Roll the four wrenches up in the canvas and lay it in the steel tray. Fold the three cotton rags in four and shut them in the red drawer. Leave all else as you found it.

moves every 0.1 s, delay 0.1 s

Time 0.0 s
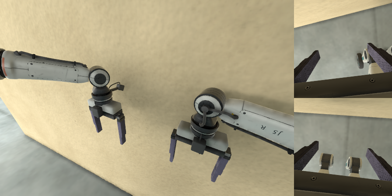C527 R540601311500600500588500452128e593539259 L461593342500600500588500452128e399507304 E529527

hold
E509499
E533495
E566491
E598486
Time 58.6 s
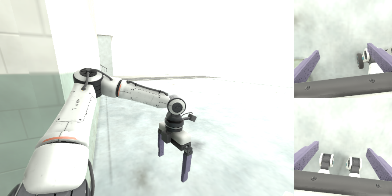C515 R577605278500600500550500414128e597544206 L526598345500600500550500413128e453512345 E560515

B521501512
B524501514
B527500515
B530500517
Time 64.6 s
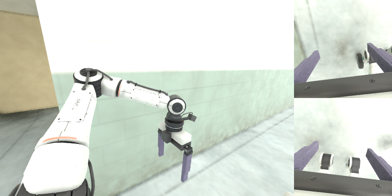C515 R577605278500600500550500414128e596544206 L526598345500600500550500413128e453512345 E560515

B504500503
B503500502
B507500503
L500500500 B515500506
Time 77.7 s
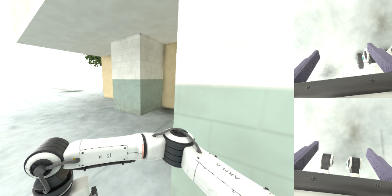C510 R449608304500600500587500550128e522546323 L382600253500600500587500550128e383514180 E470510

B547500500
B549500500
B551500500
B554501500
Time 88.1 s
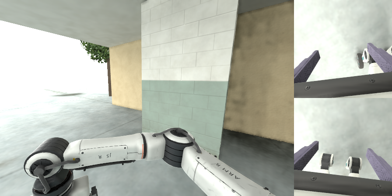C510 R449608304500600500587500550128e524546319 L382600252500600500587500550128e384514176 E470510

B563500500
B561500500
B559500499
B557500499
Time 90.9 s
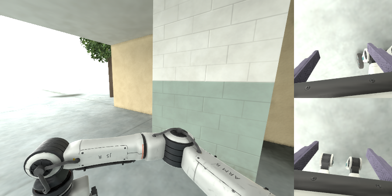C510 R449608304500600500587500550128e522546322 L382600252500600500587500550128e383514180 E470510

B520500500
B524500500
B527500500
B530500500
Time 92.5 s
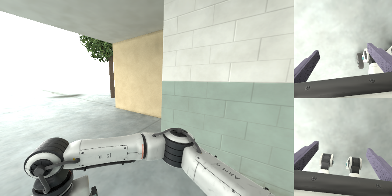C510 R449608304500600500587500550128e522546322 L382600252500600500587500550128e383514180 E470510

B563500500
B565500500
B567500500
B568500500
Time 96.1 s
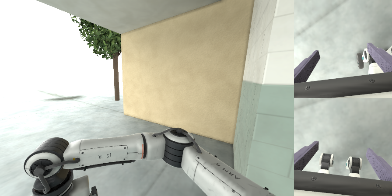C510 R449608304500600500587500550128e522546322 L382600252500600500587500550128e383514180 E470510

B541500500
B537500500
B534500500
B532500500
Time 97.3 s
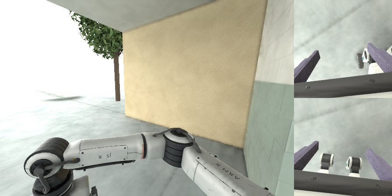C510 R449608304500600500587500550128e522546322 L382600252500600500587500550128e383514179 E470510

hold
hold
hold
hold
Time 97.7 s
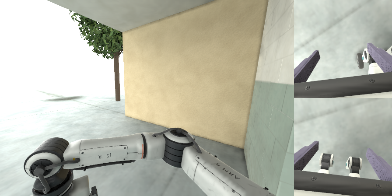C510 R449608304500600500587500550128e522546322 L382600252500600500587500550128e383514180 E470510

hold
E494500
E473500
E444500
E419500
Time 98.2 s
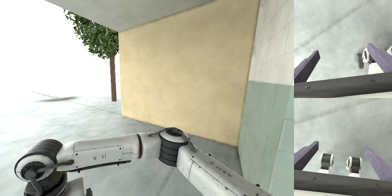C510 R442608299500600500581500558128e512546324 L380600241500600500582500558128e388514169 E465510

E413500
E429500
hold
hold
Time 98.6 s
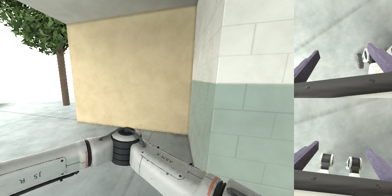C510 R422608277500600500559500581128e481546323 L382600202500600500559500581128e412514136 E446510

hold
hold
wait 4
B503500500
B506500500
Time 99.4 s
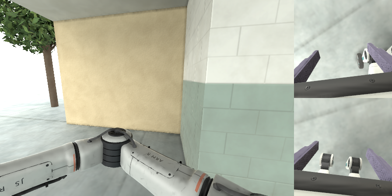C510 R421608275500600500557500582128e479546323 L382600200500600500557500582128e413514135 E445510

B510500500
B513500500
B516500500
B519500500
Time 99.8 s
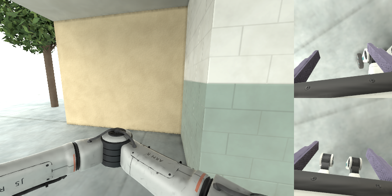C510 R421608275500600500557500582128e478546323 L382600200500600500557500582128e413514135 E445510

B523500500
B526500500
B529500500
B532500500
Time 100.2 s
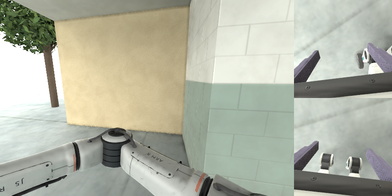C510 R421608275500600500557500582128e478546323 L382600200500600500557500582128e412514135 E445510

B535500500
B538500500
B541500500
B544500501
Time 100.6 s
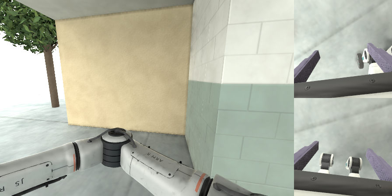C510 R421608275500600500557500582128e477546324 L382600200500600500557500582128e412514136 E445510

B547500501
B549500500
B551500500
B554500500
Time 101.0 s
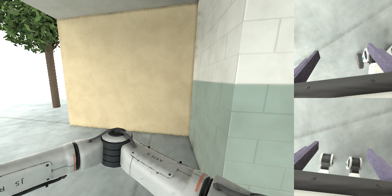C510 R421608275500600500557500582128e477546324 L382600200500600500557500582128e411514136 E445510

B557500500
B559500500
B560500500
B562500500
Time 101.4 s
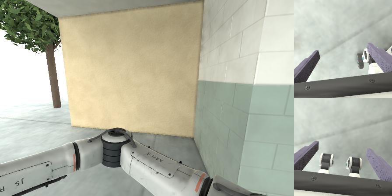C510 R421608275500600500557500582128e479546322 L382600200500600500557500582128e414514134 E445510

B564500500
B566500501
B568500501
B570500500
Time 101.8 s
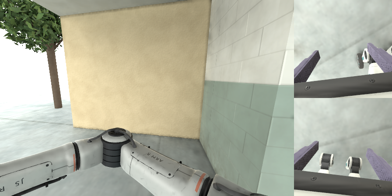C510 R421608275500600500557500582128e476546325 L382600200500600500557500582128e411514137 E445510

B571500500
B572500500
B572500500
B573500500
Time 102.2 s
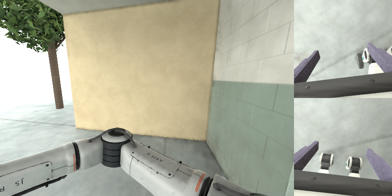C510 R421608275500600500557500582128e476546325 L382600200500600500557500582128e410514137 E445510

B574500501
B575500501
B576500500
B576500500
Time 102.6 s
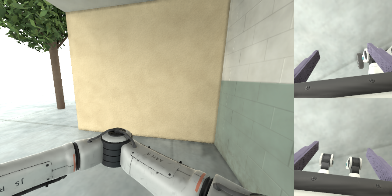C510 R421608275500600500557500582128e476546325 L382600200500600500557500582128e410514137 E445510

B576500500
B576500500
B576500500
B575500500
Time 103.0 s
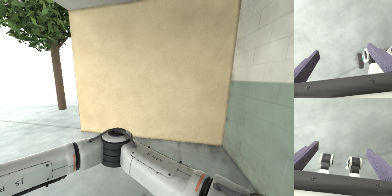C510 R421608275500600500557500582128e476546325 L382600200500600500557500582128e410514137 E445510

B575500501
B574500501
B574500500
B573500500
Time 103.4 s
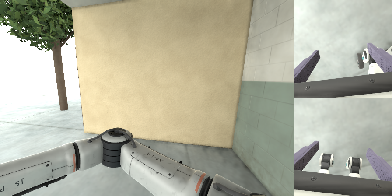C510 R421608275500600500557500582128e476546325 L382600200500600500557500582128e410514137 E445510

B572500500
B570500500
B569500500
B568500500
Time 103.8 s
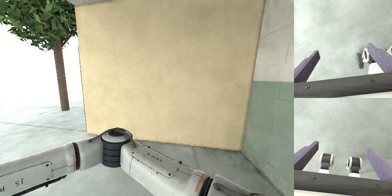C510 R421608275500600500557500582128e476546325 L382600200500600500557500582128e411514136 E445510

B567500500
B565500501
B562500501
B560500500
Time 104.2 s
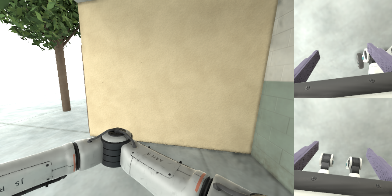C510 R421608275500600500557500582128e477546324 L382600200500600500557500582128e411514136 E445510

B559500500
B557500500
B554500500
B551500500
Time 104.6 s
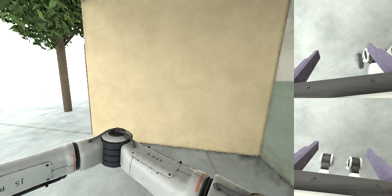C510 R421608275500600500557500582128e477546324 L382600200500600500557500582128e412514136 E445510

B549500500
B547500500
B544500500
B541500501
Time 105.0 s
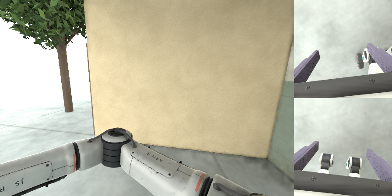C510 R421608275500600500557500582128e477546324 L382600200500600500557500582128e412514136 E445510

B538500501
B536500500
B533500500
B529500500
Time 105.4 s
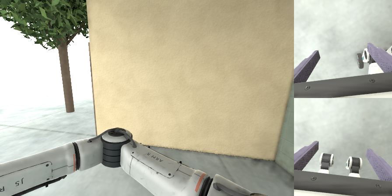C510 R421608275500600500557500582128e479546322 L382600200500600500557500582128e414514134 E445510

B526500500
B523500500
B519500500
B516500500
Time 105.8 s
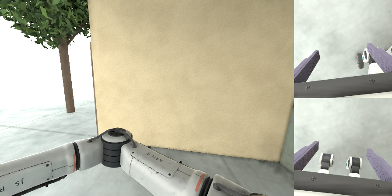C510 R421608275500600500557500582128e479546323 L382600200500600500557500582128e413514135 E445510

B513500500
B510500500
B506500500
B503500500
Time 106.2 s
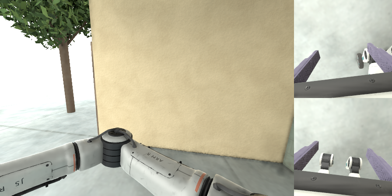C510 R421608275500600500557500582128e479546323 L382600200500600500557500582128e414514134 E445510

B502500500
B504500500
B507500500
B510500500
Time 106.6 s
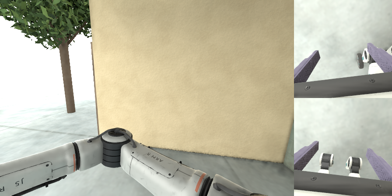C510 R421608275500600500557500582128e479546323 L382600200500600500557500582128e413514135 E445510

B514500500
B518500500
B521500500
B524500500
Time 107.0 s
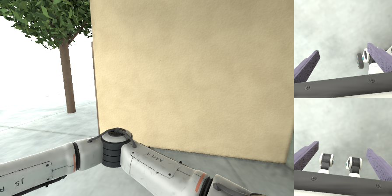C510 R421608275500600500557500582128e478546323 L382600200500600500557500582128e413514135 E445510

B527500500
B530500501
B533500501
B536500500
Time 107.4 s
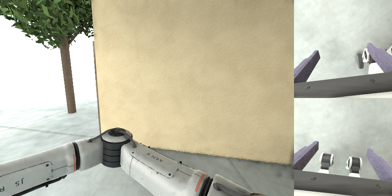C510 R421608275500600500557500582128e479546322 L382600200500600500557500582128e414514134 E445510

B539500500
B542500500
B545500500
B547500500
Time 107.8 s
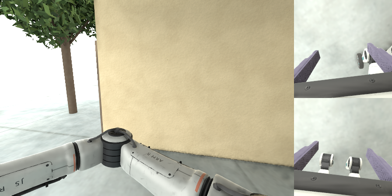C510 R421608275500600500557500582128e477546324 L382600200500600500557500582128e412514136 E445510

B550501501
B553501501
B555500500
B557499500
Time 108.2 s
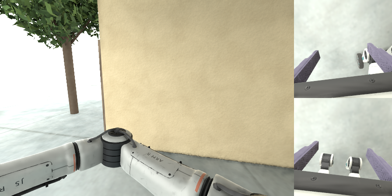C510 R421608275500600500557500582128e477546324 L382600200500600500557500582128e411514136 E445510

B559500500
B561500501
B563500501
B565500500
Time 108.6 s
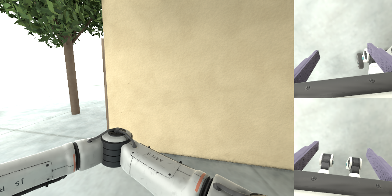C510 R421608275500600500557500582128e476546325 L382600200500600500557500582128e411514136 E445510

B567500500
B569500500
B570500501
B571500501
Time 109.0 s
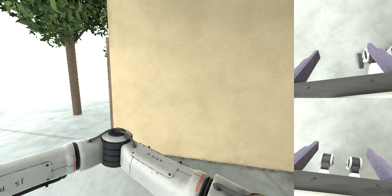C510 R421608275500600500557500582128e476546325 L382600200500600500557500582128e411514136 E445510

B572500500
B573500500
B574500501
B575500501
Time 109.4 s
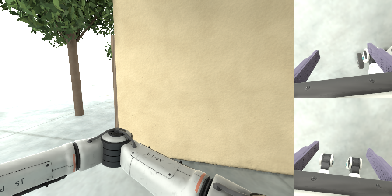C510 R421608275500600500557500582128e476546325 L382600200500600500557500582128e410514137 E445510

B575500500
B575500500
B576500501
B576500501
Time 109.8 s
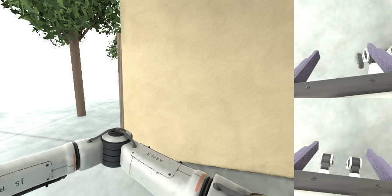C510 R421608275500600500557500582128e476546325 L382600200500600500557500582128e410514137 E445510

B576500500
B575500500
B575500501
B575500501
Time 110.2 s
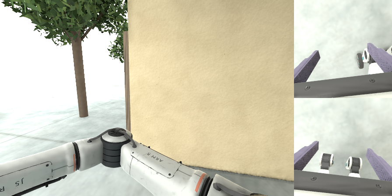C510 R421608275500600500557500582128e476546325 L382600200500600500557500582128e410514137 E445510

B574500500
B573500500
B572500501
B571500501
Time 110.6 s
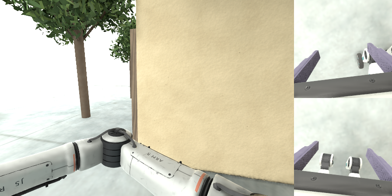C510 R421608275500600500557500582128e476546325 L382600200500600500557500582128e410514137 E445510

B570500500
B569500500
B567500500
B565500501
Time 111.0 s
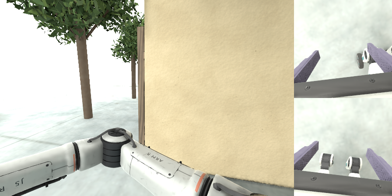C510 R421608275500600500557500582128e476546325 L382600200500600500557500582128e411514136 E445510

B564500501
B562500500
B560500500
B557500500
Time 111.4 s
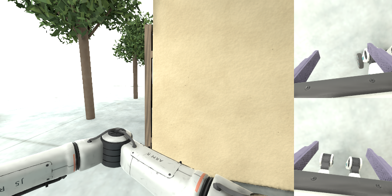C510 R421608275500600500557500582128e477546324 L382600200500600500557500582128e411514136 E445510

B555500501
B553500501
B551500500
B548500500
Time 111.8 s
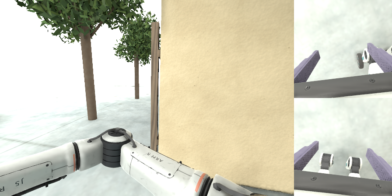C510 R421608275500600500557500582128e479546322 L382600200500600500557500582128e414514134 E445510

B545500500
B542500500
B539500500
B537501501
